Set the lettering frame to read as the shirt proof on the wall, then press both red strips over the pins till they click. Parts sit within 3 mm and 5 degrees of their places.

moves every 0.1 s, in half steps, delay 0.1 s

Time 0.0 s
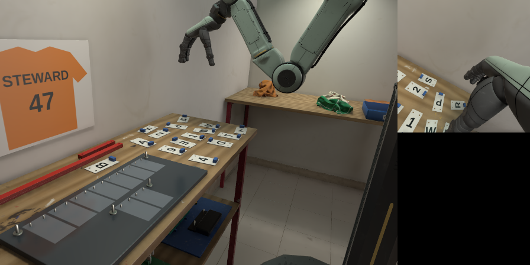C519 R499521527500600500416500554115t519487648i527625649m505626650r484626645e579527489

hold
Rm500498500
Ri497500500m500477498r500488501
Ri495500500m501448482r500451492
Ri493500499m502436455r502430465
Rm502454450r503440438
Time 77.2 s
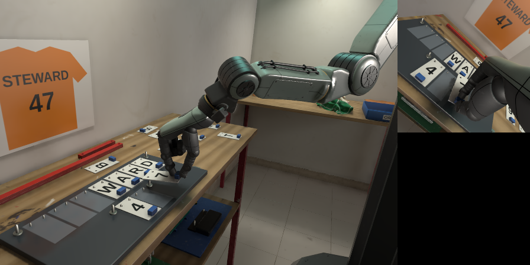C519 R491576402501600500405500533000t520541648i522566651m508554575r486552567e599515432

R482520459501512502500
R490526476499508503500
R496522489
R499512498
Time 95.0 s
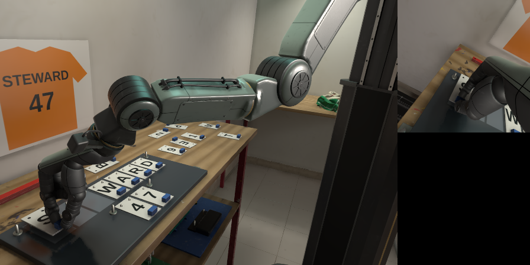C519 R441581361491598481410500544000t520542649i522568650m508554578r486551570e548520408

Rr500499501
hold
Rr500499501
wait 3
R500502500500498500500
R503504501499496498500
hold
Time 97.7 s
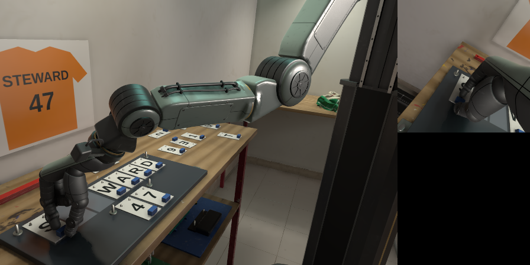C519 R442585361492598481409501542009t520536649i521575650m508553580r486549574e548520409

Ri499505500r501500504
Rm500500503r500500503
Rm500500503
hold
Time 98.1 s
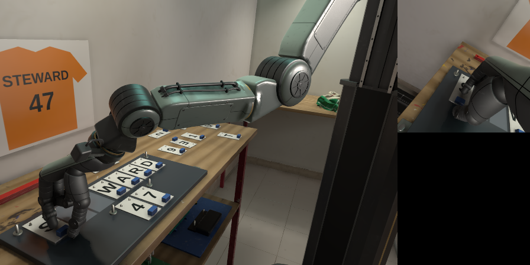C519 R442585361492598481409501542018t520530649i520581650m508553584r487548579e548520409

Rm499500503
R500498500m499500503
R500496500
R500492500m500500502
R502484499
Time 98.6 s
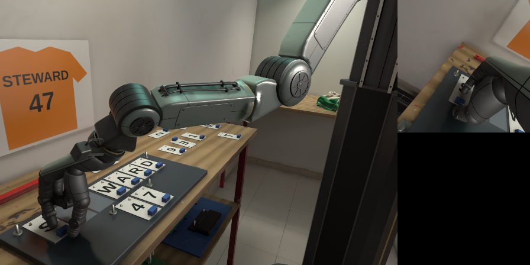C519 R442585361492598481409501542018t520530649i520582650m508553588r486548580e548520409

R500476500
R502470503
R504466514
R510468529501500502500
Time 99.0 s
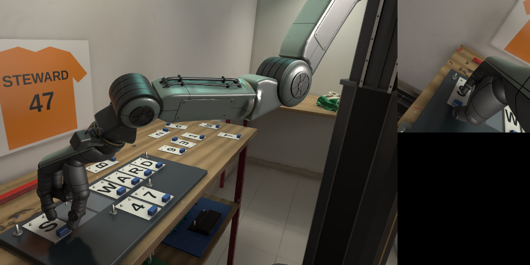C519 R442580362492598481409501542018t520530649i520582650m508552589r486548580e549520409

R520480556503500501500
R530496585
R538500606503500498500
R545500618
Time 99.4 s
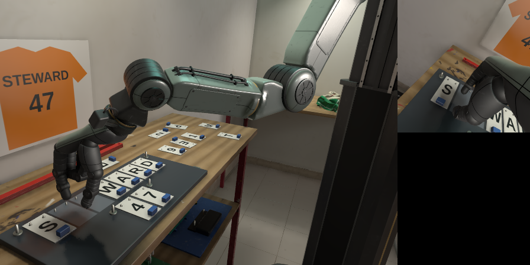C519 R446575373492598482409500542018t520530649i520582650m508552589r486548580e556526416

R550502622503498498500
R554502621506498499500
R555502619506500499500
R556502616505500497500
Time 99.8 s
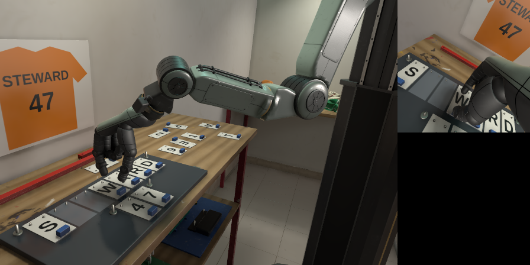C519 R457575400493599485409500541018t520530649i520582650m508552589r486548580e571533429

R560502616505500497500
R563502616505500497500
R566500614
R567500611503500498500
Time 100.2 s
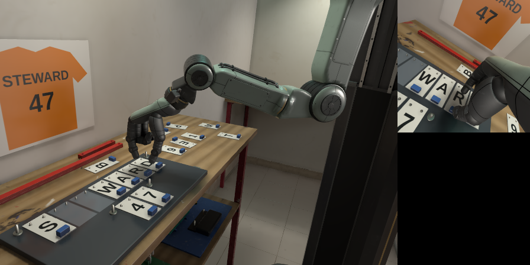C519 R470575426495599488409500540018t520530649i520582650m508552589r486548580e586536436

R570502609506500499500
R572502608508500498500
R573502601
R569500596505500497500
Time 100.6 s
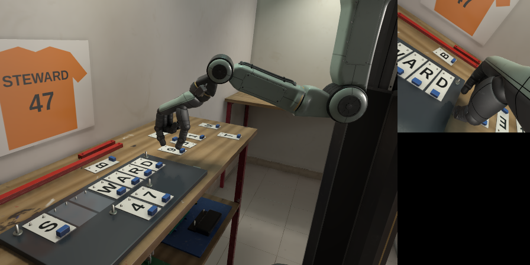C519 R486575450495599491408500540018t520530649i520582650m508552589r486548580e602536437

R568500590505500497500
R567502584505500497500
R567502581
R566502579505500497500
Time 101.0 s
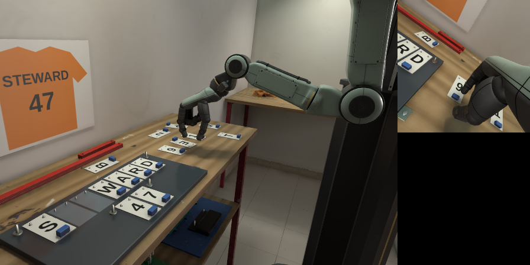C519 R503575472497600493408500540018t520530649i520582650m508552589r486548580e610534429

R566502575
R568500574505500497500
R569500573
R569502573503500498500
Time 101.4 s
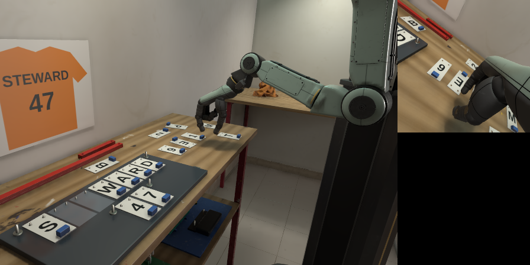C519 R516575487497600496408499539018t520530649i520582650m508552589r486548580e609534424

R571502572505500497500
R572502569
R573506568502500496500
R573512568502500496500
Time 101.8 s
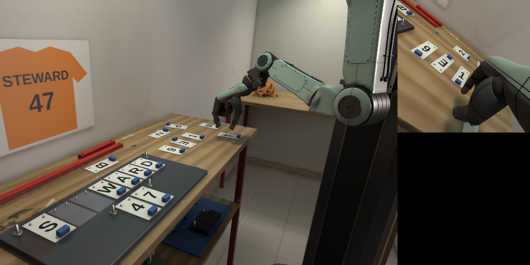C519 R532575503498600498408499539018t520530649i520582650m508552589r486548580e603534422

R562524556502500496500
R543536537502500496500
R523538519
R507530508
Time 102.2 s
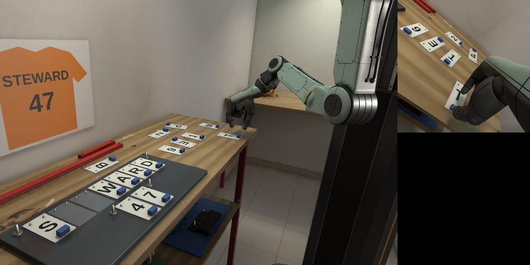C519 R545580514499600499408499539018t520530649i520582650m508552589r486548580e598535425

R501518502
hold
hold
hold
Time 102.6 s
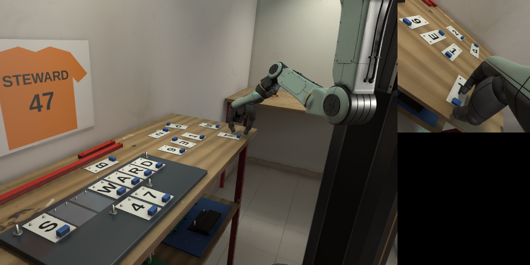C519 R546585515500600500408500539018t520530649i520582650m508552589r486548580e598535426

R500506500t500505500i501496500
R498512501t500506500i501494500
R498518501t500506500
R500518500t499505500i500494500
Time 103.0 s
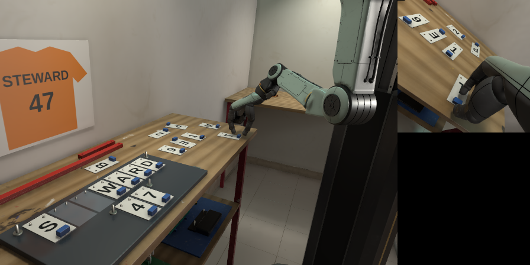C519 R546586516500600500408500539011t520535649i521578650m508552589r486548580e598535426

R500514500t499505500i500495500
R500506500t499505500i500495500
Rt500506500i501494500
Rt501501500i501494500
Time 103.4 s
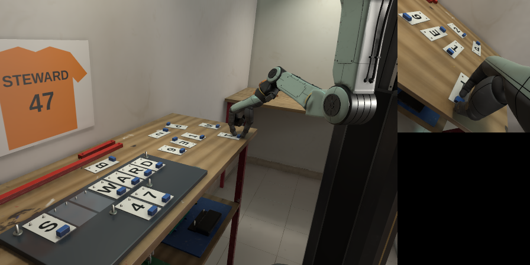C519 R546589516500600500408500539003t519540649i521572650m508553589r486548580e598535426

Ri501494500
Rt500505499i500497499
Rt501511497i501494497m500500498r500500498
Rt501516495i502490496m500500496r500500496
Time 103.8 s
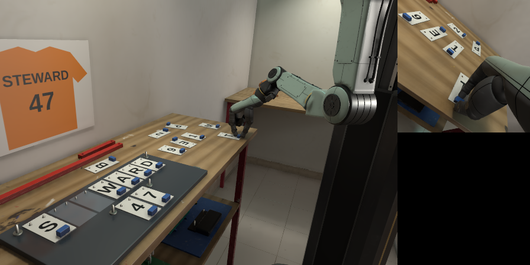C519 R546589516500600500408500539001t519540649i522568651m508553589r486548580e598535426

Rt501516495i502488496
R500496500t501514496i502487496m500500496r500500496
R500490500m500500496r500500497
R500480500m500500496r500500497
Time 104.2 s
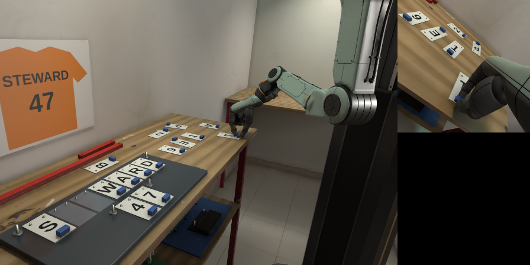C519 R546588516500600500408500539000t519543649i522569650m508553584r487548575e598535426

R499470498i502487495m500500496r500501497
R488462491
R474458480m500500496r500501497
R451460462
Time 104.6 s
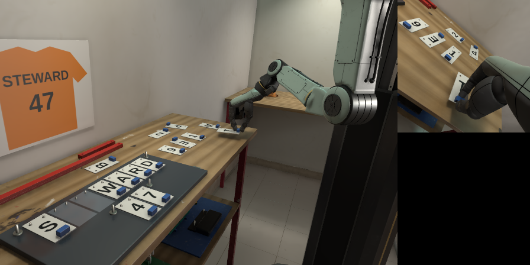C519 R544581514500600500408500539000t518543649i522568650m508553580r486549571e598535426

R434468444t503513496m500500497r500501497
R427482437m500501498
R427494437501502502500
R429500436r500502499
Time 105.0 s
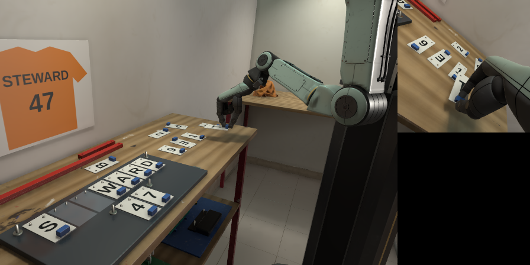C519 R530576502501600500408501539000t519543649i522568650m508554576r486550568e603535423

R430500435
R433500435
R434500433
R434502433
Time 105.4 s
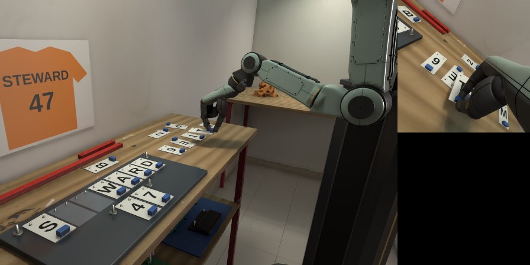C519 R515575488501600501408500540000t519543649i522568650m508554576r486552567e609534425

R434502430
R435500427498502501500
R436500424
R435500423
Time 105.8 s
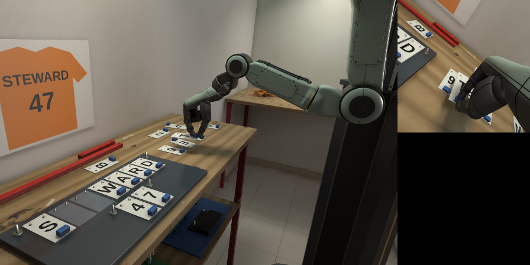C519 R501576472501600500409500541000t519543649i522568650m508554576r486552567e609535431

R432500415
R431500409
R430500402
R430500395498500501500
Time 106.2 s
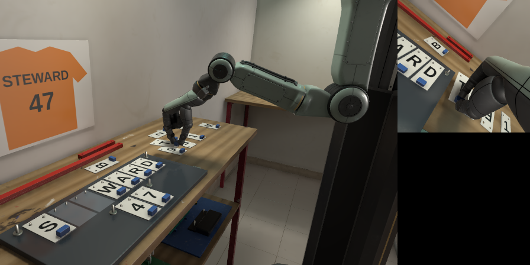C519 R486576453500600501409500541000t519543649i522568650m508554576r486552567e601536437

R431500390
R432500387498502501500
R434500386
R437498384
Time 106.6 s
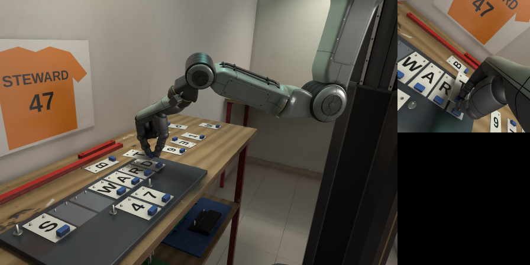C519 R471576428500600501409500542000t519543649i522568650m508554576r486552567e585535436

R442498381
R444500380
R448500379500500500500
R450498378
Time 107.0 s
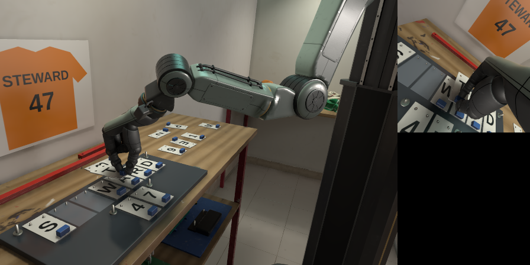C519 R458576402500600501409500542000t519543649i522568650m508554576r486552567e568532427

R457498386498502501500
R464500398
R473508425
R484520454
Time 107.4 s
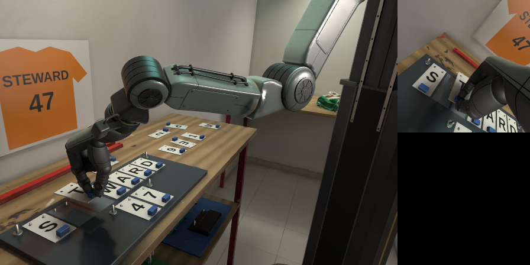C519 R449576378500600501410500543000t519543649i522568650m508554576r486552567e553524413

R494526478
R499522494
R501512502
R499504503
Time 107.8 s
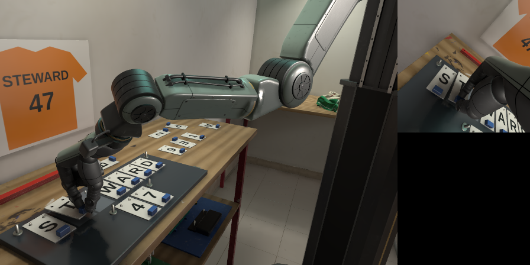C519 R448581373500600500410500543000t519543649i522568650m508554576r486552567e550521409

hold
hold
Rt503513496r499499502
hold
Rr500499503
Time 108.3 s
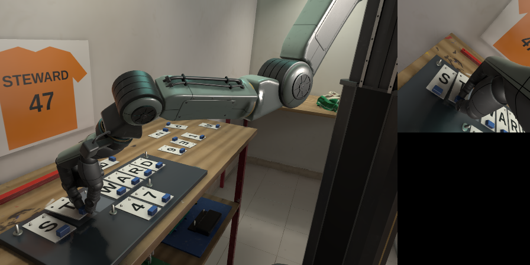C519 R447582373500600500410500543000t519543649i522568650m508554576r486552568e550521409

hold
Rr500499502
hold
Rr500499501
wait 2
R502502499500508500500
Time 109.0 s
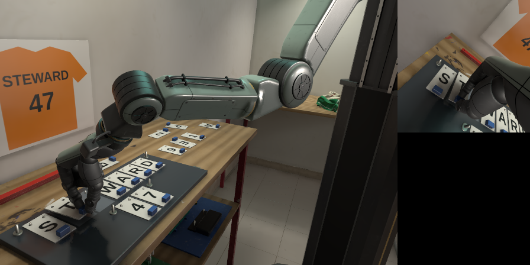C519 R447581373500600500410500543000t519543649i522568650m508554576r486550571e550521410

R502502499500514500500
R502502499500510500500
R500504500
R501508502
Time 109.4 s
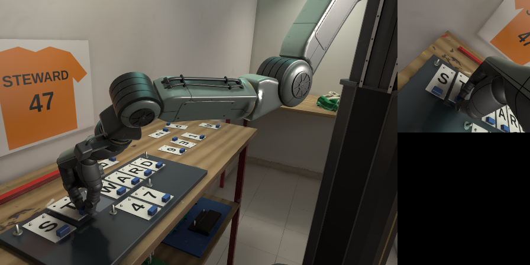C519 R448582373500600500413500549000t519543649i522568650m508554576r486550571e549520408

R501512502
R500514500
R500512500
R500508500
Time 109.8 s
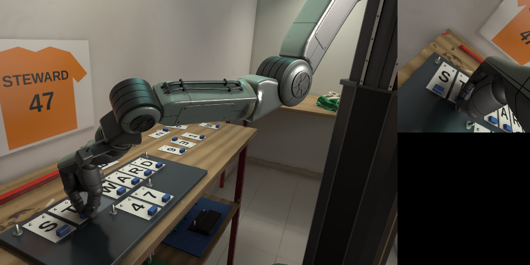C519 R448585373500600500413500549000t519543649i522568650m508554576r486550571e549520408

hold
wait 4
R502502499
hold
hold
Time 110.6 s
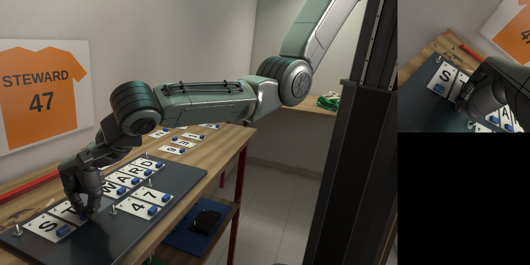C519 R448585373500600500413500549000t519543649i522568650m508554576r486550572e549520408

Rt502510497i502490497r500499501
Rt501503499i501497499r500499500
R500500500t500499500i500501500r500501500
Rr500501499
Rt500499500i499501500
Rt500499500
Rt500497500i499503500
Rt500494500i499508500m500499503r500499503
Rt500492500i498513500m500498505r500499505
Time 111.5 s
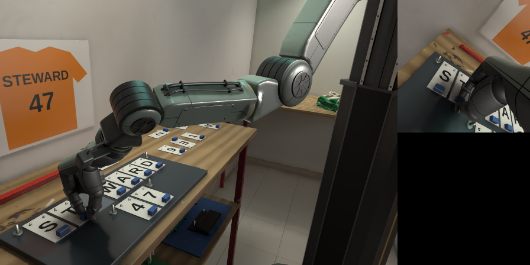C519 R448585373500600500413500549004t519539649i521571650m508554576r486550571e549520408

Rt500492500i498514499m500499509r500499506
Ri499511499r500499505
Rt501498500i500505500m500501505
R500500500i500498501m500500503r500500502
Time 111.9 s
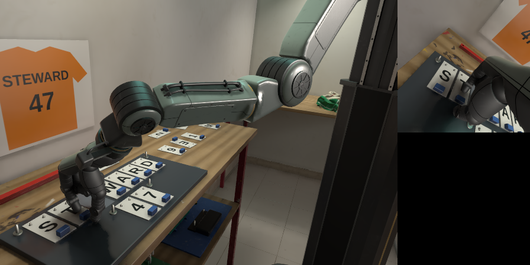C519 R448585373500600500413500549019t519531649i520586649m508552585r486548578e549520408

R500498500i500495501m500500503
R500498500i500495500
R500492500m500500502
R500484500
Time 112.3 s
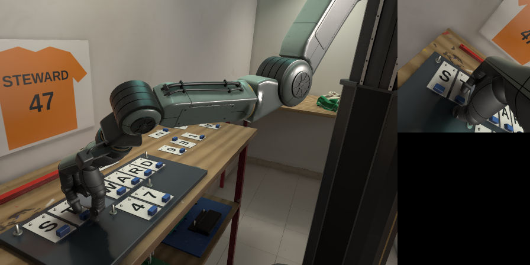C519 R448585373500600500413500549018t520531649i520582650m508552588r486548579e549520408

R500476500
R501468502
R504464514500504500500
R509468530500512500500
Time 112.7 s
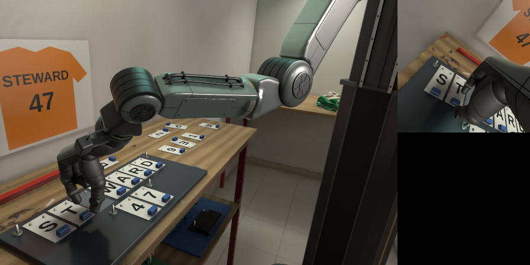C519 R448578375500600500414500550017t520531649i520582650m508552589r486548579e550521409

R516480558500522500500
R523494584502532499500
R530500608502540499500
R534500619500544500500
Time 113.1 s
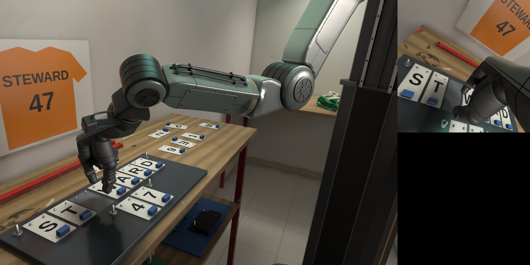C519 R452575388500600500424500565017t520531649i520582650m508552589r486548579e552523413

R536502625500546500500
R537502627502546499500
R536500625502546499500
R536500625502548499500
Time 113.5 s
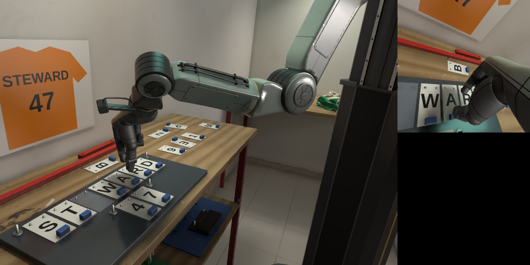C519 R460575416499600499451500587017t520531649i520582650m508552589r486548579e558528422

R534500627502548499500
R537502627502548499500
R537500627502548499500
R535500628503548498500
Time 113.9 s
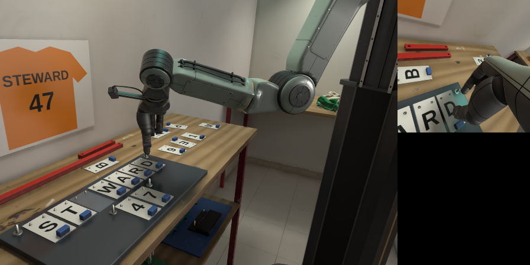C519 R468575443499600499485501599017t520531649i520582650m508552589r486548579e561530430

R534500627502546499500
R534500627502546499500
R537500627502548499500
R535502624502546499500
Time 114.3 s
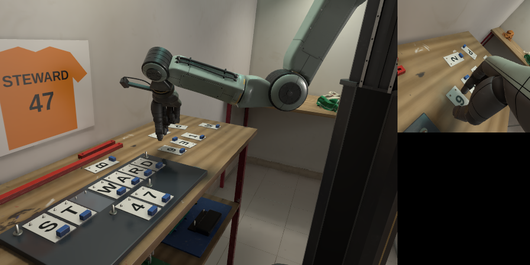C519 R476575471499600499520501598017t520531649i520582650m508552589r486548579e560530437

R530508612502542499500
R526516597502536499500
R521528569502526499500
R511538542502516499500
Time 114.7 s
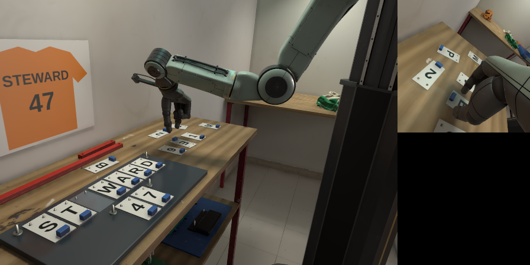C519 R482578494500600499548501588017t520531649i520582650m508552589r486548579e556528446

R504534519
R500520504
R500510500
hold
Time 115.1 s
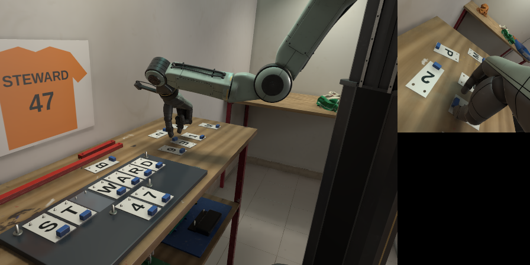C519 R483584498500600500552500585017t520531649i520582650m508552589r486548579e554527448

hold
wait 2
R500506500t500502500i500499500
R501514502
R501518502t500506499i501495499m500500499r500500499
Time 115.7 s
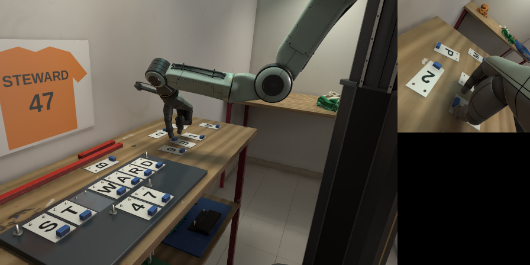C519 R483585498500600500552500585017t520531649i520582650m508552589r486548579e554527448

R500518500t500502500i500499500m500500501r501500500
R500512500t500501500
R500506500t500505499i500496500m500500499r500500499
R500504500t500499500i500499500m500501500r500500501
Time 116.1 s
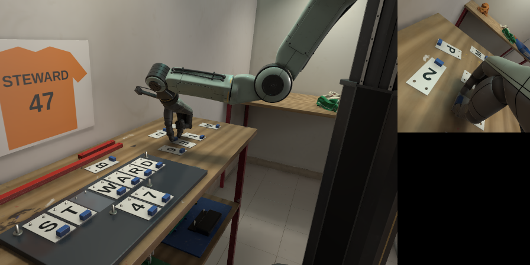C519 R483588498500600500552500585013t520534649i520580650m508552589r487548579e554527448

Ri500499500
Rr500500501
hold
R500500500t500502500i500500501
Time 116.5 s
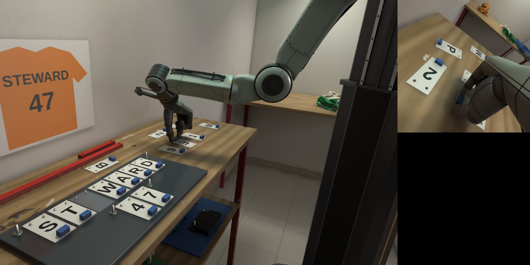C519 R483589498500600500552500585013t520534649i520578650m508553589r487548580e554527448

Rt500506500i500496500
hold
Rt500505500i501494500
R500500500t500502499i500497499
Rt500507498i501493498m500499498r500500498
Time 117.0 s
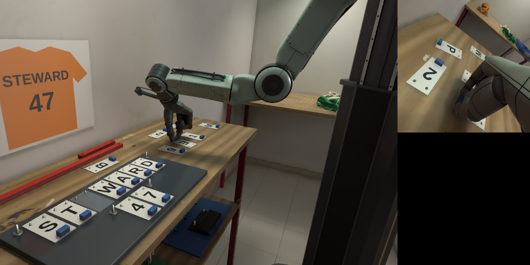C519 R483589498500600500552500585008t520538649i521576650m508553589r487548580e554527448

Rt501512496i502489496m500499496r500500496
Rt501513496i502488496
Rt501513496m500500496r500500496
Rm500500496r500500497
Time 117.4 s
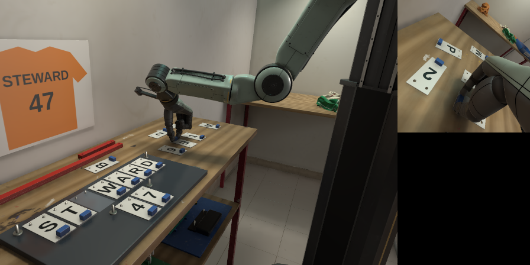C519 R483589498500600500552500585006t520539648i521575650m508552586r487548576e554527448

Rm500500496r500500497
R500494500m500500496r500501497
R500488500
R500480500t502512497m500500496r500501497
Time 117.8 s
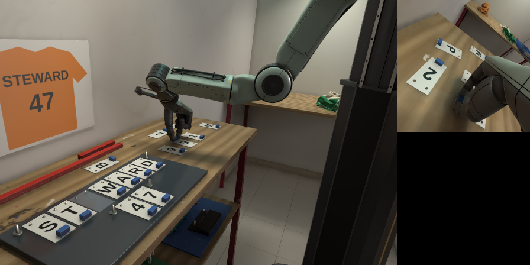C519 R483588498500600500552500585006t519539648i521575650m508552581r487549573e554527448

R501470497
R498462492500494500500m500501497r500501497
R496458481502486499500
R492460463502470499500
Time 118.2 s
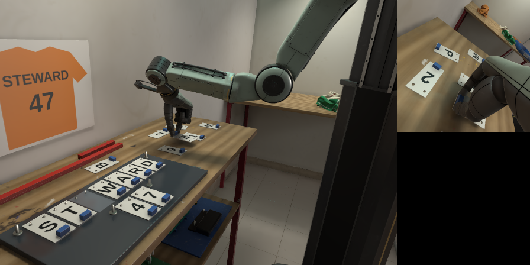C519 R483582497500600500550500586006t520539648i521575650m509553577r487550569e555527448

R486468445500456500500m500501499r500501499
R480482432500446500500
R481496425500438500500
R479502422500436500500
